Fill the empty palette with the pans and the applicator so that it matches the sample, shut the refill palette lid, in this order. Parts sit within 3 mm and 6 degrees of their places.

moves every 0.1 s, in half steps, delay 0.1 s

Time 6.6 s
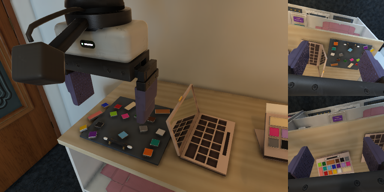C533 R574552277500600500409500542094e626518215 L486537301500600500409500542094e413504266

hold
B504500500
B513500500
B525500500
B537500500
B548500500
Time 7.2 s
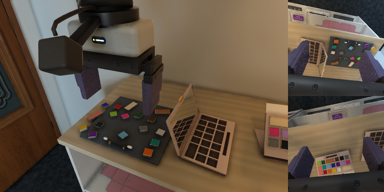C533 R578553285500600500409500542094e630518223 L489537309500600500409500542094e417504274

B557499500
B562499500
B565500500
B564500500
B561500500
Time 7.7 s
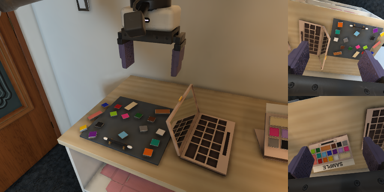C533 R592552316500600500409500542094e644518253 L503537340500600500409500542094e431504304

B556500500
B549499500
B540499500
B528500500
B516501500
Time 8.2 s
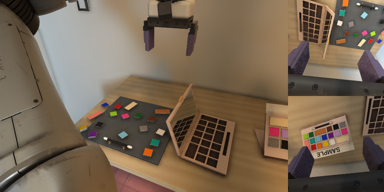C533 R603552338500600500409500542094e654518275 L514537362500600500409500542094e441504326

hold
hold
hold
hold
hold
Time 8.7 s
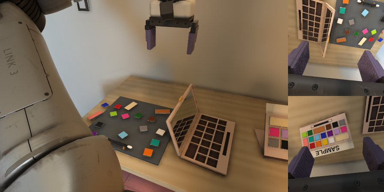C533 R603552339500600500409500542094e655518276 L514537363500600500409500542094e442504327

hold
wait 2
L500500504502502500500
L503500508506502497500
L506502515509504495500
L508502521515508494500
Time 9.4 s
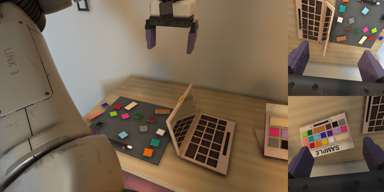C533 R603552339500600500409500542094e655518277 L515537364501600503410500543094e442505328

L511500529519510494500
L514498535523512493500
L517496540529516491500
L517492546535520490500
L520486550539522491500e494504499
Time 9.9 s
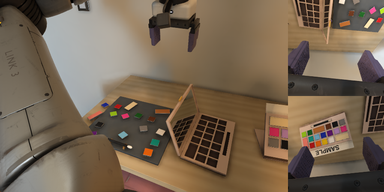C533 R603552339500600500409500542094e655518277 L518536373510597524415496553094e441507328

L524480554543524491500e496502498
L526472555547528493500
L528464555554532494500
L532456553558536495500
L533446547562538499500
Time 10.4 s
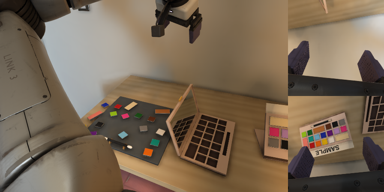C533 R603552339500600500409500542094e655518277 L525529388527577558430474567094e439509329

L535438540567540502500
L536432532571542506500
L533430522576542510500e488512497
L530434513576540511500e485512496
L525440503576540515500e484518498
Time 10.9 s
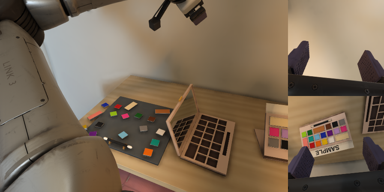C533 R603552339500600500409500542094e655518277 L534512397551533579458429556094e436512329

L522454496577538519500e482522498
L519468488577538523500e479524496
L517482476576538530500e479526496
L514498466574538532500e479526496
L513516456575540536500e479524494
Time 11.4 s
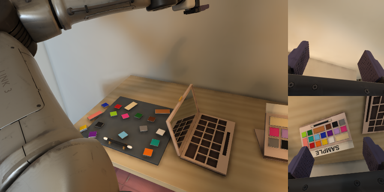C533 R603552339500600500409500542094e655518277 L540502393576495565491400502094e431518328

L512536450573540540500
L508552447571540544500
L502570445570542548500
L494586446566542551500e483522492
L484600449562542551500e481526492
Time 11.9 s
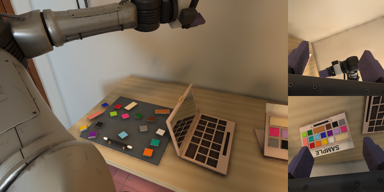C533 R603553339500600500409500542094e655518277 L541518378597502524518428433094e426525326

L475610455558540554500e483524492
L463616462555540556500e483522492
L452620469549540557500
L443618476543540558500
L433616481539538556500
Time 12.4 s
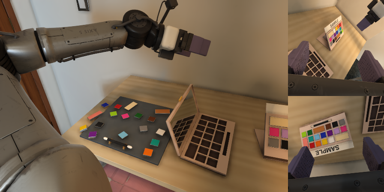C533 R603552339500600500409500542094e655518277 L531550368589546499510478403094e422531323

L424610489535536556500
L419602493530532555500
L417590499526530553500e487520491
L416580502522528552500
L416570504518526550500
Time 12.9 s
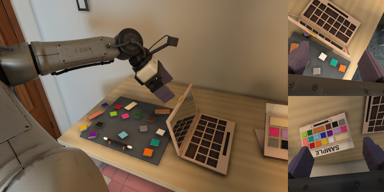C533 R603553339500600500409500542094e655518277 L511574367558581494486503401094e418536321

L420558505515522547500
L424548505513520543500
L430538504510516537500
L436530505506514534500
L444524504505512530500
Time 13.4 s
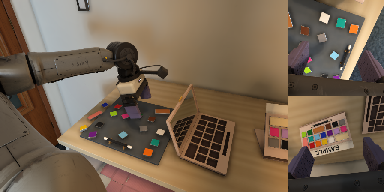C533 R603552339500600500409500542094e655518277 L490588368522598498466505406094e416538319

L452518503505510526500
L462514502502506522500
L472510503502504516500
L482506502501504510500
L490502499501502506500
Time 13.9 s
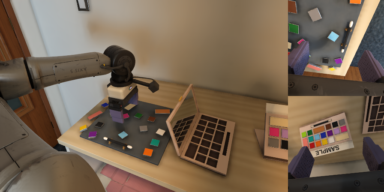C533 R603552339500600500409500542094e655518277 L480592369502600500458501409094e415540318

hold
L500500500
hold
hold
L500524486500500500460e493520495
L499552470500500500460e487540489
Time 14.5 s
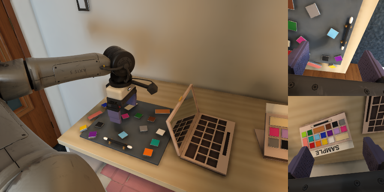C533 R603552339500600500409500542094e655518277 L479592368500600500458500409094e414541318

L497576458500500500460e484546486
L497582458500500500460
L498570468500500500460
L500550480500500500464
L501526492
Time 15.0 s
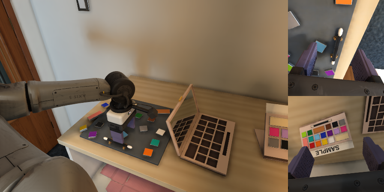C533 R603552339500600500409500542094e655518277 L478611359500600500458500409058e412549315

hold
L500500500
hold
hold
hold
L485506508500500498485
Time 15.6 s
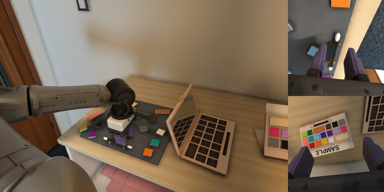C533 R603552339500600500409500542094e655518277 L478613358500600500458500409036e412549315

L471514513
L467518514500500500500
L471520513
L481520508
L489518505
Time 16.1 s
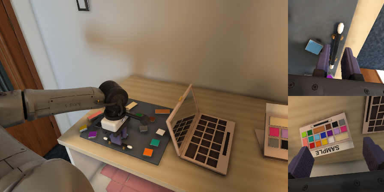C533 R603552339500600500409500542094e655518277 L472617361500600500458500409021e410551312

L496518502
L500520500500500500479
L500514500
L500506500
hold
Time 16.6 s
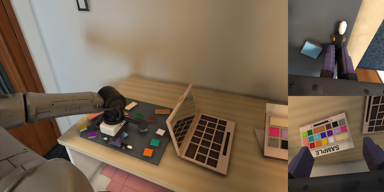C533 R603552339500600500409500542094e655518277 L471621362500600500458500409009e410551312

hold
L500492500
L502480498
L515476488
L532484476
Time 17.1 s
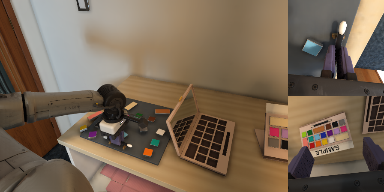C533 R603553339500600500409500542094e655518277 L472618361500600500458500409009e410551312

L552488464
L569492452
L580494443
L584496438500500500500
L585496436
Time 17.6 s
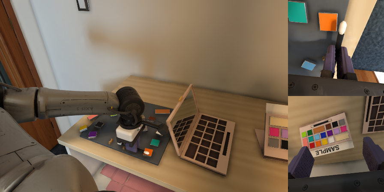C533 R603552339500600500409500542094e655518277 L490616348500600500458500409009e416549320

L588498438
L590500441500498500500
L594500445500492498500e585484573
L598498457498478498500e601484573
L601498470498464500500e611490570
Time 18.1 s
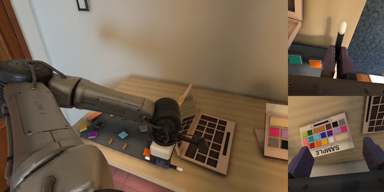C533 R603553339500600500409500542094e655518277 L515616333500600500465500406009e437545339

L605498488500450500500e614496562
L605498506500442500500e610498550
L600496529500436498500e603494537
L596496545500436498500
L587496559500436500500
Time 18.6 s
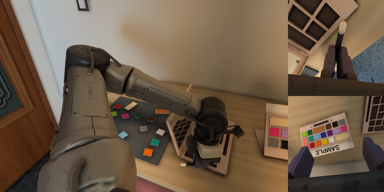C533 R603552339500600500409500542094e655518277 L545615338500600499523499403009e466544352

L582498567502436500500
L581500573502438500500
L577504574502438500500
L568508565502438500500e565508505
L556510552502438498500e553508502
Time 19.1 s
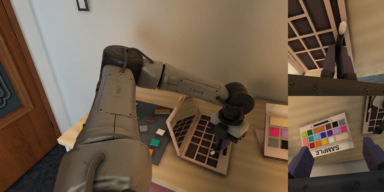C533 R603553339500600500409500542094e655518277 L565616355500600500573500431009e485547354

L539514538500448498500e536506500
L523514526500460500500e526508501
L510510513502478500500
L505508506502492500500
L498510500
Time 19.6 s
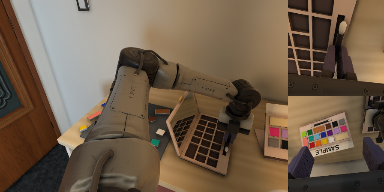C533 R603553339500600500409500542094e655517277 L570619360500600500587500452009e492548354

L498504498
L500502500
hold
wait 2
L498508502
L496516504
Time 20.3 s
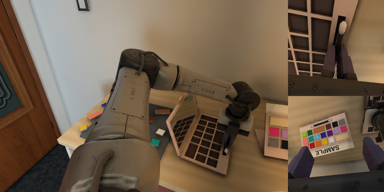C533 R603552339500600500409500542094e655517277 L570620360500600500587500451009e492549354

L498520502
L500514500
L500508500
hold
hold
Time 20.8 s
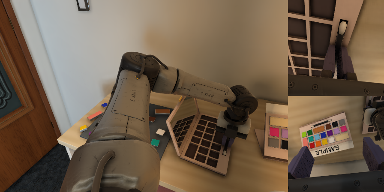C533 R603552339500600500409500542094e655517277 L569623360500600500587500451009e492551354

hold
L500500500500500500510
L500500500500500500509
hold
hold
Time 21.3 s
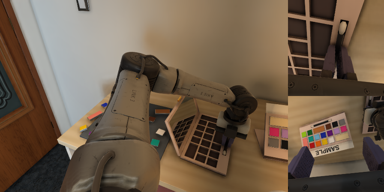C533 R603552339500600500409500542094e655517277 L569623360500600500587500451018e492551354

hold
hold
hold
hold
hold
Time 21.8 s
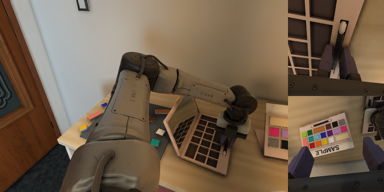C533 R603552339500600500409500542094e655517277 L569623360500600500587500451018e492551354

hold
hold
hold
hold
hold
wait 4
